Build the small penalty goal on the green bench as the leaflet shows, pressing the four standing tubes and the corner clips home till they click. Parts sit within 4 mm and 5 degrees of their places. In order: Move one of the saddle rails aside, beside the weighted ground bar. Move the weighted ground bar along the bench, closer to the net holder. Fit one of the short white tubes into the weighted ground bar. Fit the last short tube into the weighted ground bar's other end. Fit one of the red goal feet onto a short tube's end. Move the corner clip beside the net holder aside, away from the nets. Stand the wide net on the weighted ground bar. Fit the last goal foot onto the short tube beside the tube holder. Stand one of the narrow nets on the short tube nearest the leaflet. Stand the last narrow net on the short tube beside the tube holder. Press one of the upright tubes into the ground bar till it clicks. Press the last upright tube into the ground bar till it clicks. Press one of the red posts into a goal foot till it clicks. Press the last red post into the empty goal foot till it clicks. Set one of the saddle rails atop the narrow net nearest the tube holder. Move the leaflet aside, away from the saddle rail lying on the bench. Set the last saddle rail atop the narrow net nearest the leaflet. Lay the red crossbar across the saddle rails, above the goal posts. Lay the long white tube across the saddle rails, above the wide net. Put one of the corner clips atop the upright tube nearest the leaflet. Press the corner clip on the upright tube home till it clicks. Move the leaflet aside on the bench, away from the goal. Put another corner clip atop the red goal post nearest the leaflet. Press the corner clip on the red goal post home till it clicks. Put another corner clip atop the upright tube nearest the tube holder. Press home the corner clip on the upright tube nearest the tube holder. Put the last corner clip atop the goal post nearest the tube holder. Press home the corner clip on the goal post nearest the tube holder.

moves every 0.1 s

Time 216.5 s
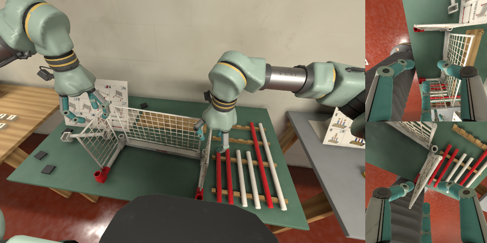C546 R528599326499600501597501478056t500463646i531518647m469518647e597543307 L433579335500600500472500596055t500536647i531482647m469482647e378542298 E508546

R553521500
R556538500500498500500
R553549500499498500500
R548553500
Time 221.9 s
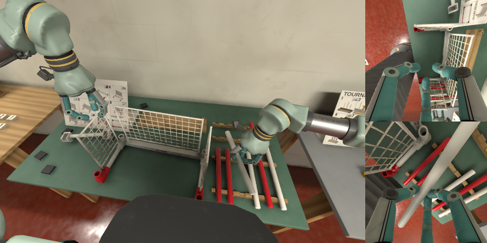C546 R557629327481598500597518517012t500477646i506508642m494508642e624562286 L433579335500600500472500596026t500522645i518490644m482489644e377542298 E508546

R470428499501482512500
R469428499501481512500
R466430499501481512500 Lt500502500m497498501
R459436499502480513500
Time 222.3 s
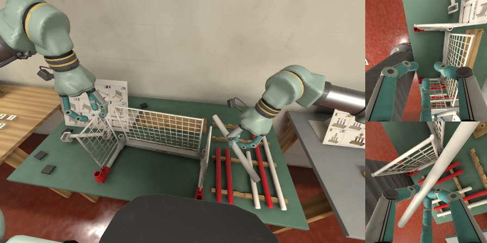C546 R547607327470595496588530536012t500477646i506508642m494508642e622552289 L433579335500600500472500596039t500528647i524486647m477486647e377542298 E508546

R450444499503480514500
R440457499504479514500
R432469499506480515500 L500498499500501499500
R427483499506482514500 L501494500498505495500
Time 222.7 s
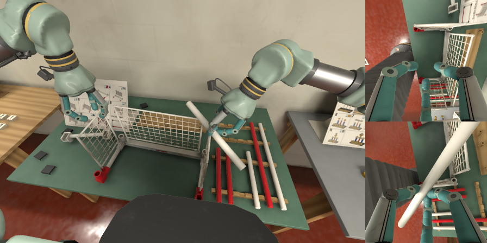C546 R527591327456589491571541558012t500477646i506508642m494508642e613548297 L433579335500600500472500596039t500528646i524486647m476486647e377542298 E508546

R425493499507483514500 L502488502496509489500
R425500498507483514500 L504481504494516482500
R426505498508483515500 L506478507492522476500
R430515498509483516500 L509483510493526470500
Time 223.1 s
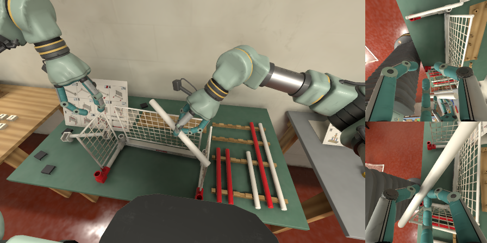C546 R497590327443581487546545576012t500477646i506508642m494508642e597553308 L435573337522597489495512599040t500528646i524486647m476486647e377543297 E508546

R436526499510483516500 L512493512494527467500
R448541499510484516500 L511508511496526465500
R461551499510485516500 L510520509498524464500
R476552499509488513500 L510529506500522465500
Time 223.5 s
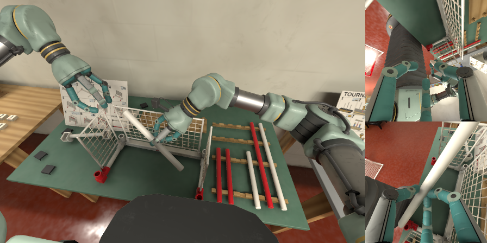C546 R479602327432572483524543587012t500477646i506508642m494508642e585569311 L439575340550582474528513595040t500528646i524486647m476486647e377550297 E508546

R487544499507491510500 L513533502501519468500
R495527498505495506500 L518530496501513478500
R499512498 L520525491501506488500
L516514491
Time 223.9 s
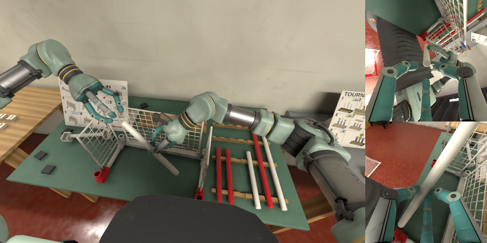C546 R475614326427566482513539591012t500477646i506508642m494508642e583580309 L445585340567565464547501589040t500528646i524486647m476486647e377560297 E508546

hold
hold
hold
hold
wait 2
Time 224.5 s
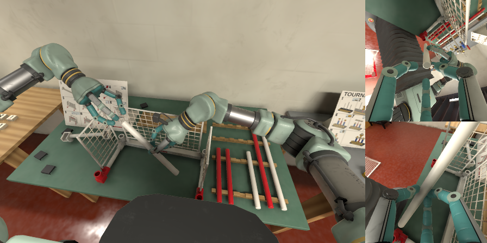C546 R475614327427566482513539591012t500477646i506508642m494508642e583580309 L446587339568564464546500589040t500528646i524486647m476486647e377561297 E508546

L503499498
hold
hold
hold
L505503498500501501500
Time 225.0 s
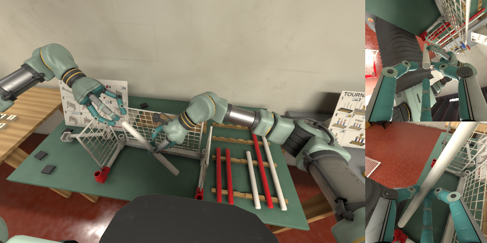C546 R475614327427566482513539591012t500477646i506508642m494508642e583580309 L447587339568564464546500589040t500528646i524486647m476486647e377561297 E508546

L509507497499502501500
L513511495
L514511493500501501500
L514510492
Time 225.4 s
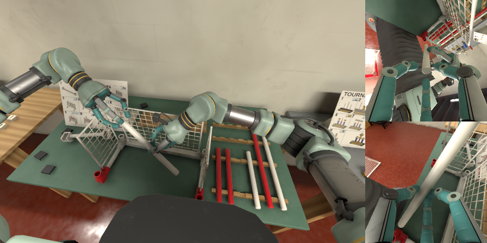C546 R475614327427566482513539591012t500477646i506508642m494508642e583580309 L450591338567564462548502588040t500528646i524486647m476486647e378563298 E508546

L512509492
L509506494
hold
hold
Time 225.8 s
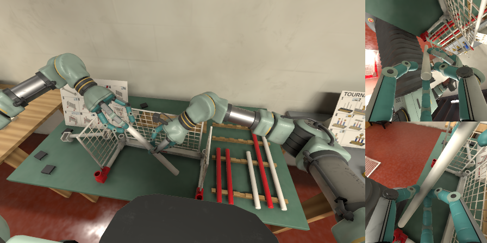C546 R475614327427566482513539591012t500477646i506508642m494508642e583580309 L453594336566565463548502588040t500528646i524486647m476486647e378564298 E508546

hold
Lt500496500i496502500m504502500
Lm504503500
Lt500496500i495503500m505503500
Lt500496500i495503500m505503500
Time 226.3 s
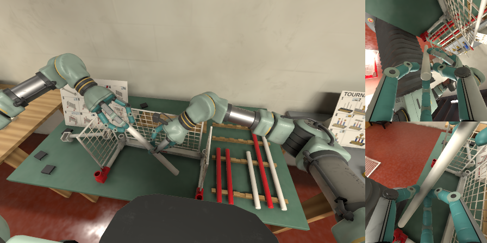C546 R475614327427566482513539591012t500477646i506508642m494508642e583580309 L453594336566565463548501588033t500524646i521488647m479488647e378564298 E508546

Lt500496500i495503500m505503500
Lt500496500i495503500m505503500
Lt500496500i495503500m505503500
Lt500496500i495503500m505503500
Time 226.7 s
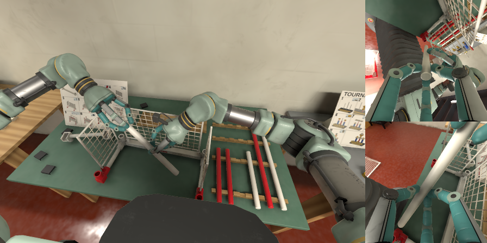C546 R475614327427566482513539591012t500477646i506508642m494508642e583580309 L453594336566565463548501588020t500519646i515491647m485491647e378564298 E508546

Lt500496500i499500499m501501499
Lt500499500i497501499m503501499
L501499498t500490495i485508491m515509491
Lt500481489i473516481m527516481
Lt500474484i467519473m534519472
Li468518474m533518473
Lt500476485m532518474
hold
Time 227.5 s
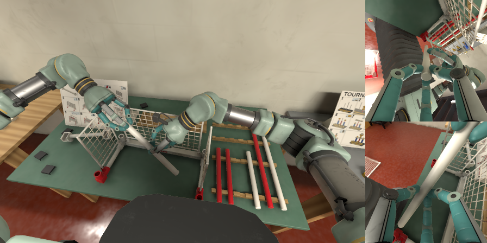C546 R475614327427566482513539591012t500477646i506508642m494508642e583580309 L453594336566565463548501588014t500516646i513493646m487492646e378564298 E508546

Lm532519474
hold
Ri485487488m514488489
Rt500515493i492492493m507492494
Rt500502498i507501501m492501502
Rt500494501i518507504m481507505
Rt500493501i520508504m479508505
Rt500493501i520507504m480507504
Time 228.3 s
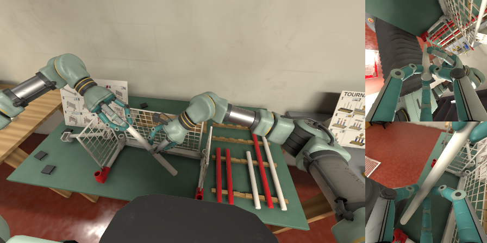C546 R475614327427566482513539591033t500473647i519513646m480512646e583580309 L453594336566565463548501588014t500516645i513493646m487493646e378564298 E508546

Rt500497500i508503501m492503501
Ri502500500m499500500
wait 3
Ri499500500
R502497499
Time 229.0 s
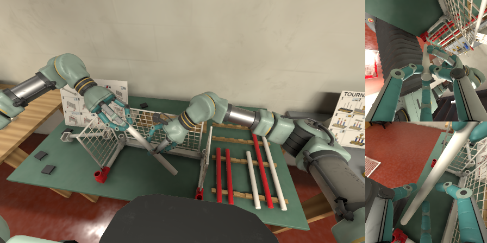C546 R475614327427566482513539591045t500470647i527515647m473515647e583580309 L453594336566565463548501588014t500516645i513493646m487493646e378564298 E508546

R510490501
R521481503
R535471503498502498500
R546465501496505495500
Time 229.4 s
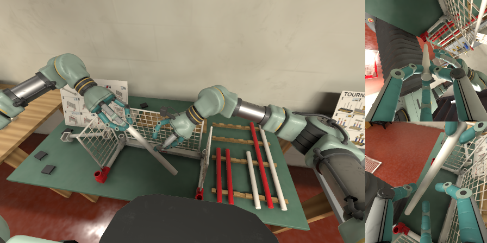C546 R483607328428567482514539591045t500470647i526515647m474515647e588577308 L453594336566565463548501588014t500516645i513493646m487493646e378564298 E508546

R555460496494509491500 Li469517476
R560459492492512488500 L501496499
R563460489491514486500 L501486500
R565461488490515485500 L501472502
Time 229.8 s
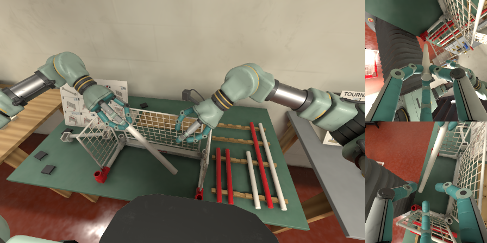C546 R504594326436575486533544583045t500470647i526515647m474515647e602563304 L453592337566565463548501588014t500515645i512493646m487493646e378564298 E508546

R566464488490515485500 L502453505
R568468487490516485500 L503439507
R570476485490517485500 L503429509
R571486484491517485500 L503426509
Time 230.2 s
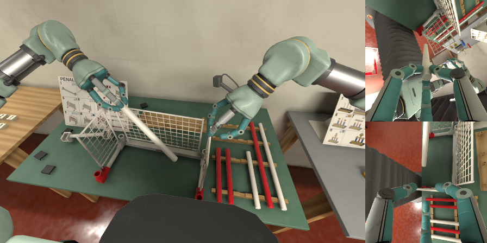C546 R529584322448584488557545569045t500470647i526515647m474515647e617549294 L453571340566565463548501588014t500515645i512493646m487493646e381556302 E508546

R568504486492518486500 L503425509
R562523490494519486500 L503425508
R553540495495520486500 L503425509
R544549499496519487500 L501427510
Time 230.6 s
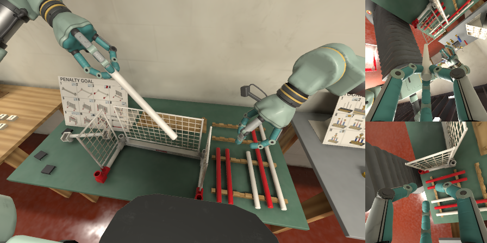C546 R550592319460591493578538550045t500470647i526515647m474515647e628547282 L454545344566565463548501588014t500515645i512493646m487493646e387542309 E508546

R536554502497518488500 L493439512
R532556503498517488500 L483457514500500501500
R530557503499517488500 L474495513501500502500
R529557504499517488500 L469531510
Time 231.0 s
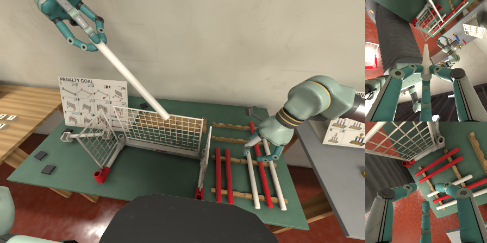C546 R561613321472596497591527530045t500470647i526515647m474515647e631554277 L447534349565566463548502588014t500515645i512493646m487493646e394527310 E508546

R529557504499518489500 L466558507501500502500
R528557505499518489500 L466566506501500502500
R529557505499517489500 L467566506501500502500
R529557504499517489500 L469565506502500502500
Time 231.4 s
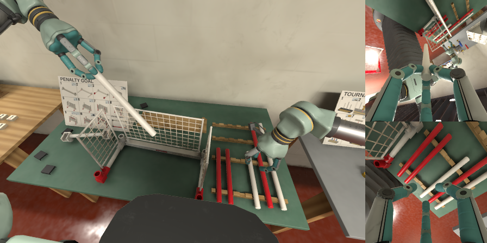C546 R571631323483599500598517512045t500470647i526515647m474515647e632562275 L437554352564568464548502588014t500515645i512493646m487493646e387537307 E508546

R530557504499517489500 L470564507503500504500
R529556504499517489500 L470562510504500507500
R525549504499514491500 L472555518508500514500
R520539502500511493500 L475546527512499522500
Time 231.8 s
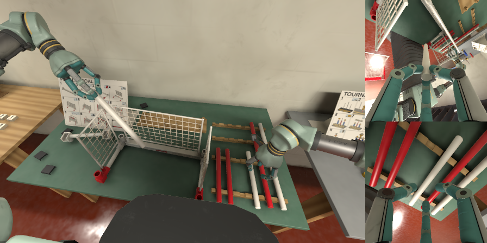C546 R582653325497600499599503490045t500470647i526515647m474515647e630570276 L425579357556577468548501588014t500515645i512492646m487493646e384545306 E508546

R512523501500507495500 L482531535517499531500
L488519539520499537500
L493511541522500539500
L495511539521500536500
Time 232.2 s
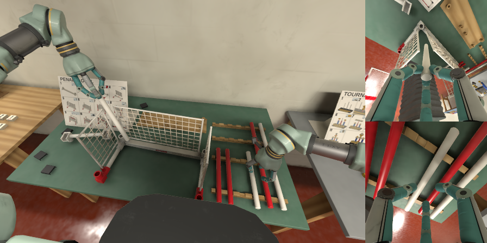C546 R585657325500600500599500485045t500470647i526515647m474515647e629573276 L419588372518598489547501588014t500515645i512492646m487493646e389542310 E508546

L497517528516500526500
L498523515509500514500
L499520504
L499510500
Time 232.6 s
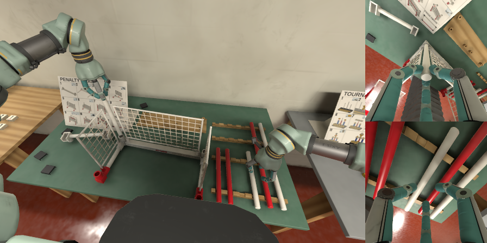C546 R584657325500600500599500485045t500470647i526515647m474515647e629573276 L417594378500600499547500589014t500515645i512492646m487493646e391543312 E508546

R500498499
hold
hold
Li470518477m533519473
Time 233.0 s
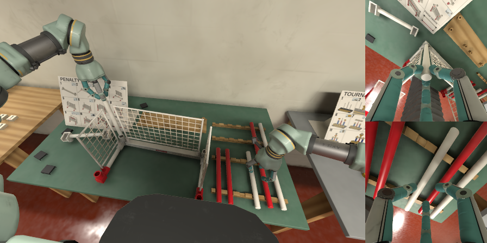C546 R585657325500600500599500485045t500470647i526515647m474515647e629573276 L417595378501600500547500588014t500515645i512492646m487493646e391544312 E508546

hold
L500501498
L500505498
L500506498499500500500
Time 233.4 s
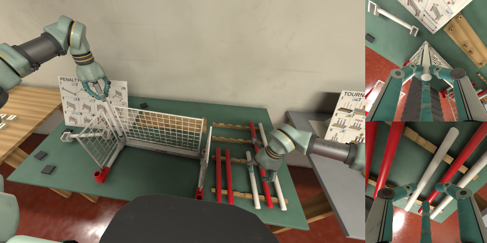C546 R585657325500600500599500485045t500470647i526515647m474515647e629573276 L417596378501600500547500588014t500515645i513493646m487493646e391544312 E508546

hold
hold
hold
L500499498
L500501498
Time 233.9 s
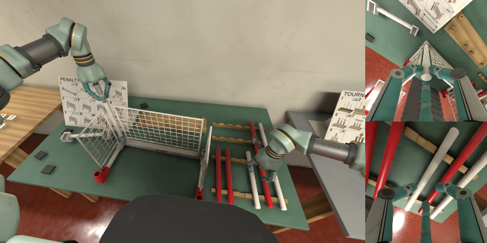C546 R585657325500600500599500485045t500470647i526515647m474515647e629573276 L417597378501600499547501588014t500515645i513493646m487493646e391545312 E508546

L500503499
L500505499
L500505499
L500506499
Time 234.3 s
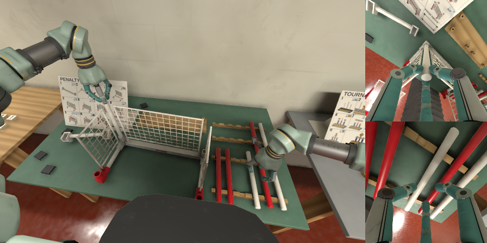C546 R585657325500600500599500485045t500470647i526515647m474515647e629573276 L417600378501600499547501588014t500515645i513493646m487493646e391546312 E508546

L501505498
L501506498
L501505498
L500506499
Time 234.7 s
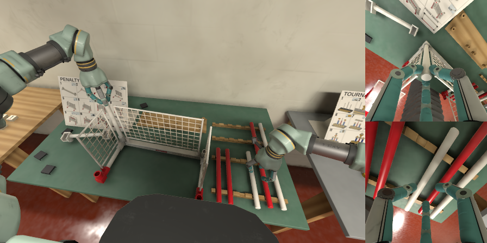C546 R585657325500600500599500485045t500470647i526515647m474515647e629573276 L417602378501600499547501588014t500515645i513493646m487493646e391547312 E508546

L500505499
L500505498
L500505498
L500506498
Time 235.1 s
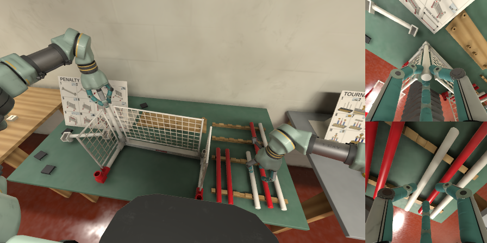C546 R585657325500600500599500485045t500470647i526515647m474515647e629573276 L417604378501600499547501588014t500515645i513493646m487493646e391549312 E508546

L500506499
L500505499
L500506498
L500508498
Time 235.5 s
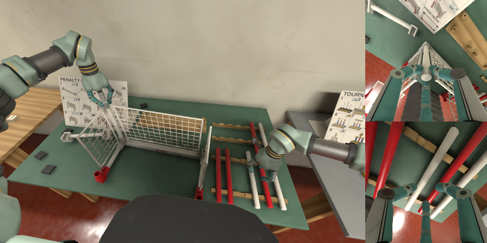C546 R585657325500600500599500485045t500470647i526515647m474515647e629573277 L417606378501600499547500589014t500515645i513493646m487492646e391549313 E508546

L500511499
L499513499
L499515499i469518475m532519474
L499516499
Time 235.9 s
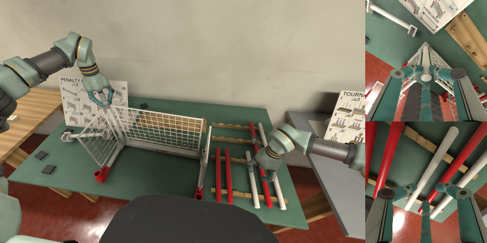C546 R584657326500600500599500485045t500470647i526515647m474515647e629573277 L417606379501600500546500589014t500515645i512493645m487492646e391550314 E508546

L499500500500500500500
hold
L499500500
hold
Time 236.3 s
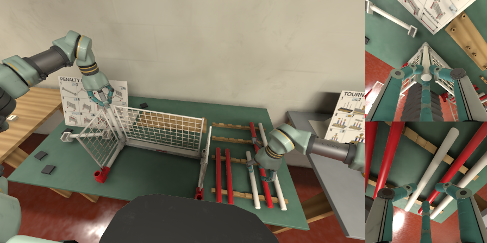C546 R585657325500600500599500485045t500470647i526515647m474515647e629573276 L417606379501600500546500589014t500515645i512493645m487492646e391550312 E508546

hold
hold
L500498498
hold
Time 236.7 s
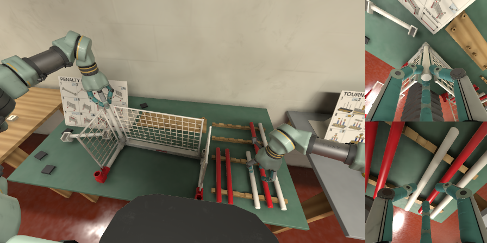C546 R585657325500600500599500485045t500470647i526515647m474515647e629573277 L417606378501600500546500589014t500515645i513493645m487493646e391550313 E508546

hold
L501498499
Lt500484491i478513485m523513485
Lt500496498i494503497m506503497
